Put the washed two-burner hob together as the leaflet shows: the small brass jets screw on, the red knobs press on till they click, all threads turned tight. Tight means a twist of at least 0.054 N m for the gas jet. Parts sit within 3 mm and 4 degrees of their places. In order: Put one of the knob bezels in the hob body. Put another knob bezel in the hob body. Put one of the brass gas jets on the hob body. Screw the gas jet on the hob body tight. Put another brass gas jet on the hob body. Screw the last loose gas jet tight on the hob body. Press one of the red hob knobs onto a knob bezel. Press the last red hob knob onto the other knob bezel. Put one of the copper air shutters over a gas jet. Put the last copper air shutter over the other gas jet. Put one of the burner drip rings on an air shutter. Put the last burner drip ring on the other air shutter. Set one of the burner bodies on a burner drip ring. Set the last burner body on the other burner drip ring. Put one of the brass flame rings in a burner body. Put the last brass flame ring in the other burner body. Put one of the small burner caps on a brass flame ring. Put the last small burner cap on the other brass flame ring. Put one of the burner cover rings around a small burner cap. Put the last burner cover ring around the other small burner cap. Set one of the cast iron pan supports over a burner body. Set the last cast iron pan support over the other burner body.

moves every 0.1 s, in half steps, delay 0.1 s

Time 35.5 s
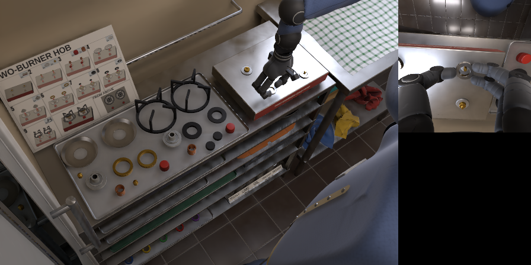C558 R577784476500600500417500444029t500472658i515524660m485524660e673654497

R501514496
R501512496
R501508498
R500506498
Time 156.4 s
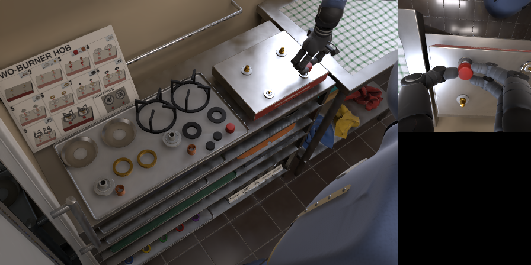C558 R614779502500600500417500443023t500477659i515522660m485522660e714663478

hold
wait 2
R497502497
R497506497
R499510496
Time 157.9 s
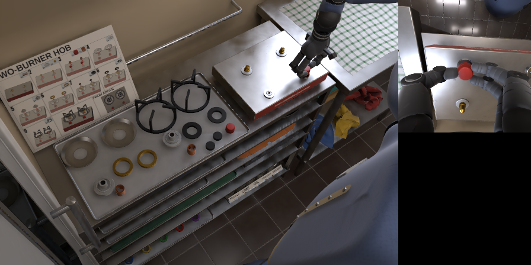C558 R613784502500600500417500444023t500477659i515522660m485522660e713664479

R499504496
R501510496
R501514496
R499512496
R500512498
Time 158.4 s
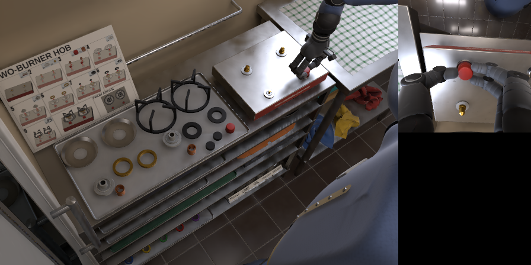C558 R613786501500600500417500444023t500477659i515522660m485522660e713664479

R500514498
R501508498
R501498498
R501492498
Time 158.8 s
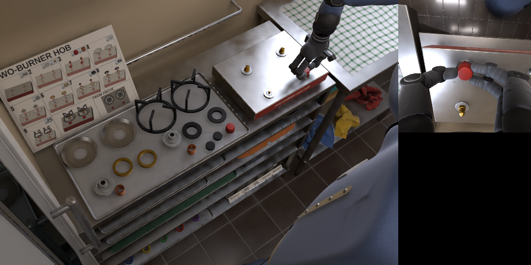C558 R613786501499600500418499443023t500476658i515522660m485522660e712664479

R500488498t500514492
R499488496
hold
hold
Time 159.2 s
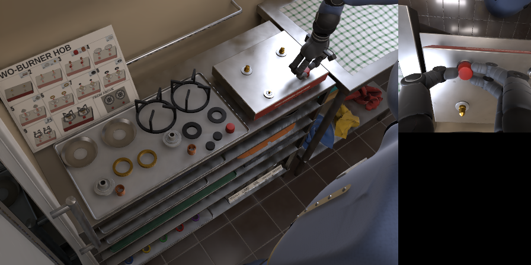C558 R613786501500600500418499443023t500477659i515522661m485522661e713664479

Rt500507496i500494497m500494497
Rt500500499i500500499m500500499
Rt500498500i500502500m500502500
Rt500497500i500503500m500503500
Rt500496500i500505500m500505500
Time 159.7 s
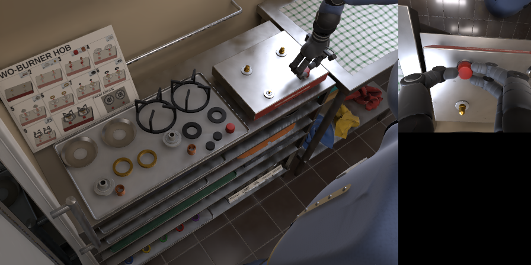C558 R613785501499600500418499443024t500476659i515522660m485522660e713664479

Rt500496500m500505500
Rm500503500
Rt500499500
hold
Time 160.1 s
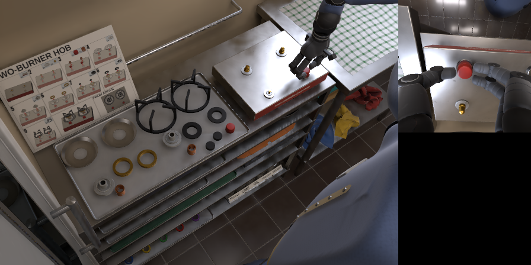C558 R613785501500600500417500443033t500471659i515527660m485527661e713664479

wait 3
R500486498
R497474497
R484462485
R466456469i500501500
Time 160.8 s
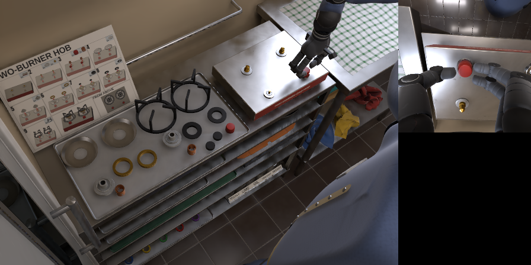C558 R613783501499600500418499443033t500471659i515527660m485527661e713664478

R441464450
R419476437
R410490431e413468548
R409496429e404466548
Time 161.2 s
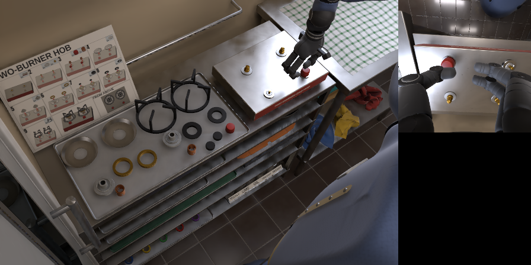C558 R604776494499600500417500444033t500471659i515528660m485527661e705661484

R411498429e404474544
R412504424e399490541
R412506426e396494537
R411508429e393492534
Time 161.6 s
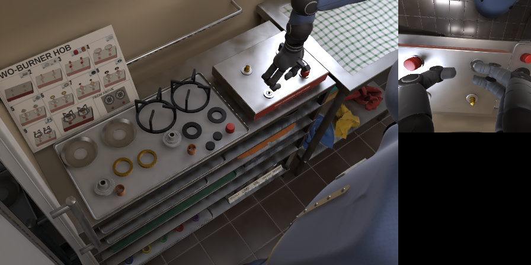C558 R583776478501600501417501444034t500471659i515528660m485527661e682655494

R411512429
R411516431
R413520428e385512519
R414522432e384508513
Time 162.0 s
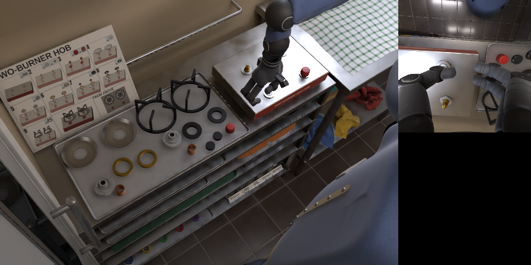C558 R564780464501600500417501444033t500471659i515528660m485527661e656655501

R418526433
R421530437
R438536447
R459538465
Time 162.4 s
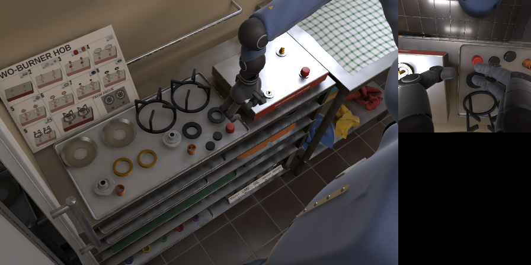C558 R547786451501600500417501444033t500471659i515528660m485527661e629657503

R481532480e473524498
R494522491e494514499
R500510498
hold
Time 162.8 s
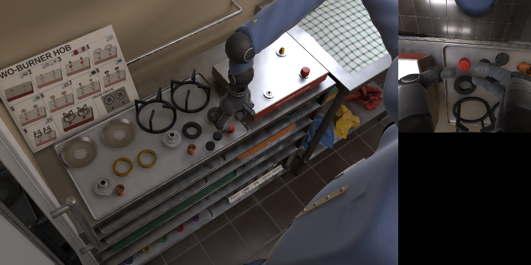C558 R541793446500600500417500444033t500471659i515528660m485527661e620662502

hold
hold
R501510496
R501524496
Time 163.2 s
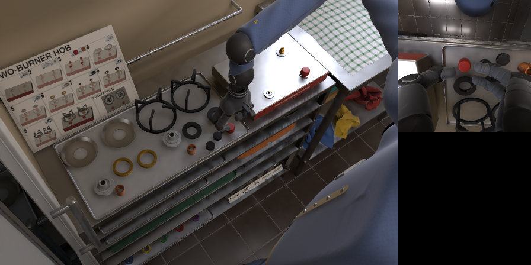C558 R541793446500600500418500443033t500471659i515528660m485527661e620662502

R501530498
R501528498
R501524498
R499516496
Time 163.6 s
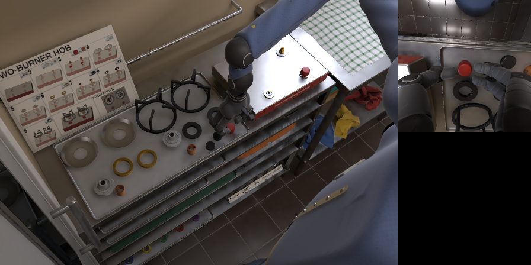C558 R541799446500600500418500443033t500471659i515528660m485527661e619667502

R499508496
R501506496
hold
hold
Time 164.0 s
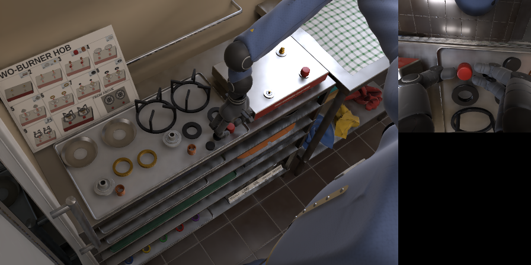C558 R541802446500600500418500443033t500471659i515528660m485527661e619669502

R500498498t500504500i500495500m500495500
Rt500505500m500494500
Ri500495500
Rt500503500i500495500m500494500
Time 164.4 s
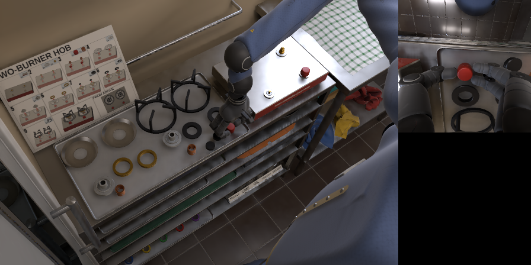C558 R541803446500600500418500443028t500474659i515525660m485524661e619669502

Rt500498500i500495500m500499500
Ri500495500m500500499
Rt500502498i500498499m500496498
Rt500509496i500495497m500492497
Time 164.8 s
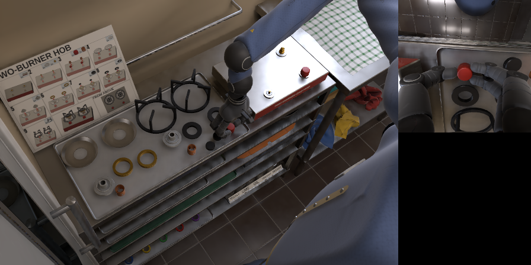C558 R541803446500600500418500443025t500473659i515520661m485522661e619669502

R500496498t500510496m500492497
R500492498i500494496m500492496
R499488496t500510495i500493496m500491495
R501478496t500511495i500492496m500489495e504482501
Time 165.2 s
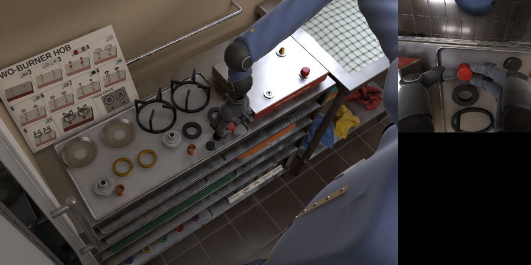C558 R541802446500600500418500443023t500475658i515520660m485522661e619669502

R501472498
R500470498
R500474498
R499482496
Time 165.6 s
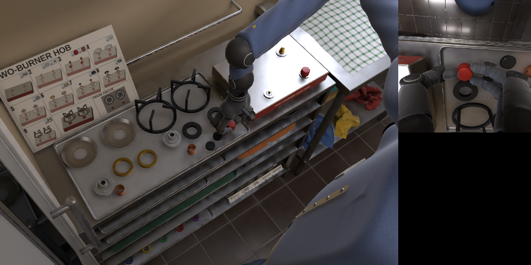C558 R541798446500600500418500443023t500475658i515520660m485522661e620665502

hold
hold
hold
R500488498
